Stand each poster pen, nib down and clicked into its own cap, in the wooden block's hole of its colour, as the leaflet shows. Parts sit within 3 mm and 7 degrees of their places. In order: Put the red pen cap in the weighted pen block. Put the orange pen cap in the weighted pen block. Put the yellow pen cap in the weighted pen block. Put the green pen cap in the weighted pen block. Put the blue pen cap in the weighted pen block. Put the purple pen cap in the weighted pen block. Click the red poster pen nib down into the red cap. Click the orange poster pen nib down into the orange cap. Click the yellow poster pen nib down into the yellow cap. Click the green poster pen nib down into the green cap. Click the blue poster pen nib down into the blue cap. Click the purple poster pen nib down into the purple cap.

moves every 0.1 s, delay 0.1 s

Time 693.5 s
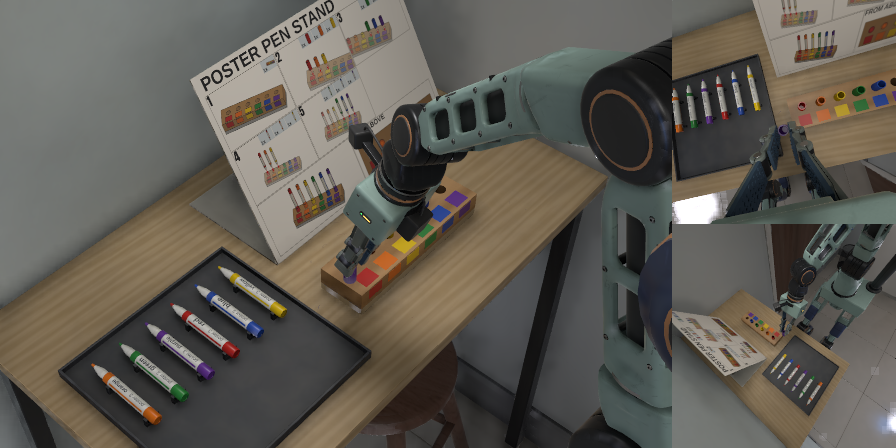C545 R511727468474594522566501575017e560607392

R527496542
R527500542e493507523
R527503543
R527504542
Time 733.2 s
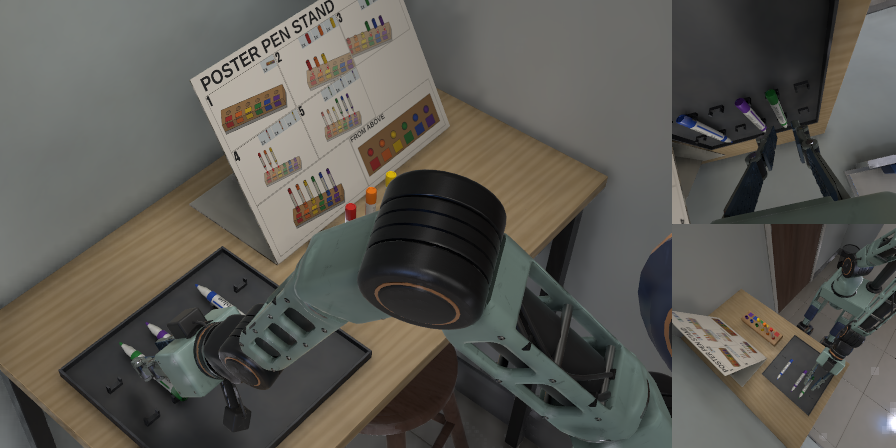C545 R445746436447571547434500425028e518623369

R501518501e484514495
R501517500e486513495
R500511500
R500506500
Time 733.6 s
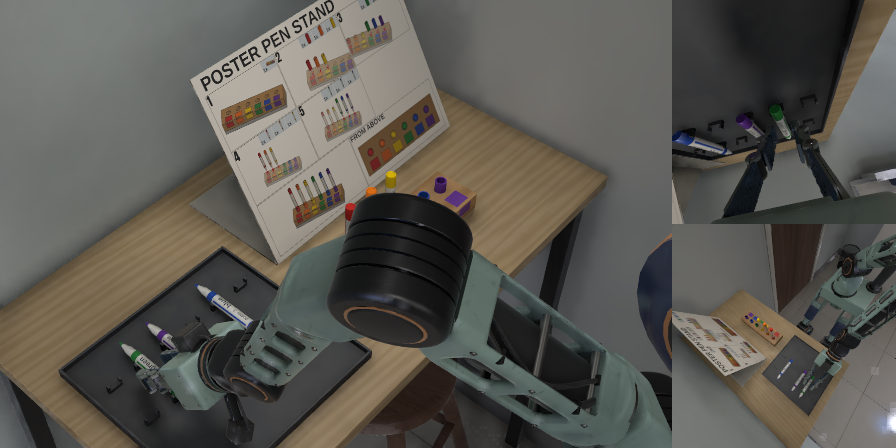C545 R446754436447571547434500425028e511629368

hold
hold
R500499500500500500472
hold
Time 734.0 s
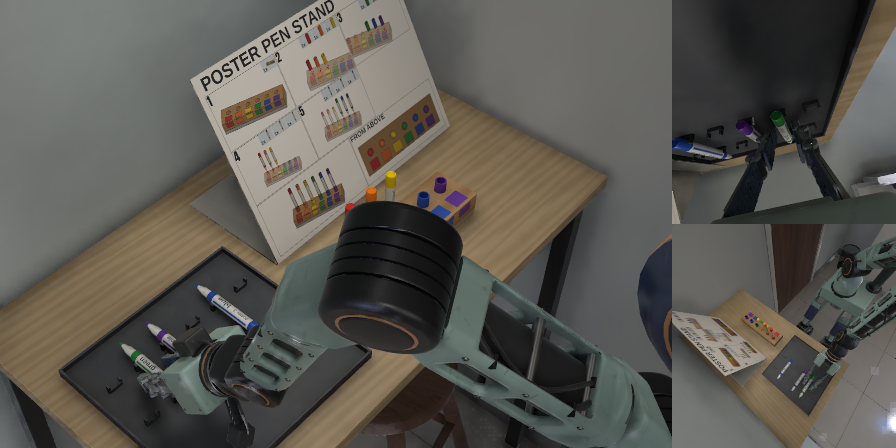C545 R446755436447571547434500425027e511630368

hold
hold
hold
hold
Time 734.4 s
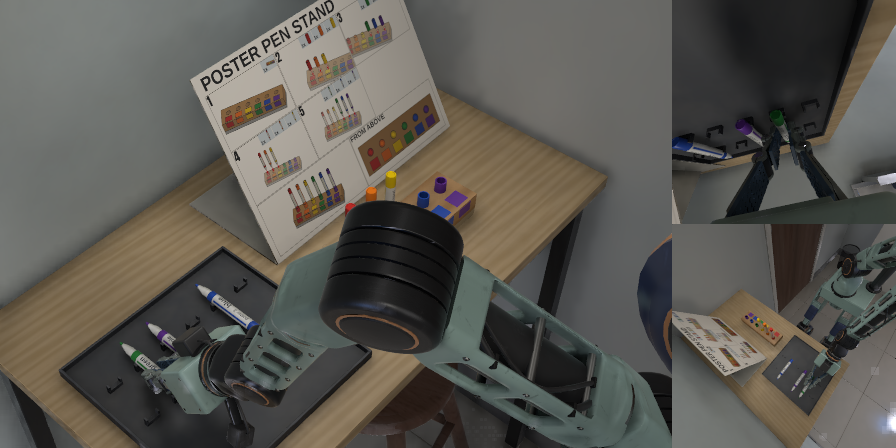C545 R446755436447571547434500425013e511629368

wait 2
R501496500
R503492500499502501500e505495494
R510486502496506502500e511490493
R520482505492511504500e519484496
R534478509487519507500e530476507
